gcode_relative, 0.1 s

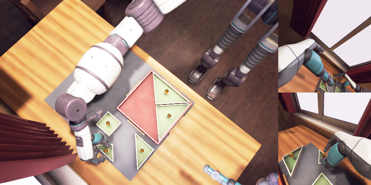R 900 -198 61, -20 45 -87, 91 42 1, 14, tips 22 34 153, 23 83 155, 9 55 93. L 785 125 314, 37 -83 -42, -82 -50 26, 119, tips 21 14 152, 30 -130 154, 6 -130 154. Camera 809 -103 977, -19 -15 -97, -64 77 1

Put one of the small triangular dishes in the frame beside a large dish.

T1 G91 G1 X-1.3 Y0.3 Z-1.0 A0.0 B0.0 C0.0 S11.9
T1 M100 (thumb) -0.5 2.7 0.0
T1 M100 (index) 0.1 -2.9 0.0
